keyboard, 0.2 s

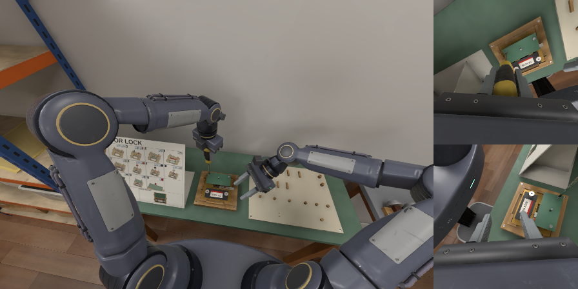R 91 574 285, -68 70 -21, -30 0 95, 52. L -35 515 408, -1 100 1, 76 2 -65, 31. Base. Camera 1590, 0 74 67, 100 0 0

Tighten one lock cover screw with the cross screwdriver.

L> e22 x31
